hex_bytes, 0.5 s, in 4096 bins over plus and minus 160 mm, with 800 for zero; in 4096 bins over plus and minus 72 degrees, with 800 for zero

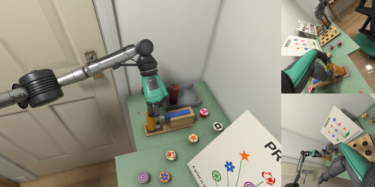R -26 450 -41, -31 -10 94, 91 26 33, 96, tips 15 -12 123, 21 106 124, 4 106 125, -13 107 122, -28 104 102. L -2 540 383, -1 100 1, -27 -1 96, 21, tips 16 -29 124, 24 -65 125, 6 -66 125, -10 -42 56, -22 -42 51. Base. Camera 691, -6 76 65, 100 7 0

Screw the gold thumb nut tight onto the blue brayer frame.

80080080080080080000080080080080080080080080080080080080080080080080A7F880F7F5802284B0280687381080879F8098017B880A800800800800800800800800800
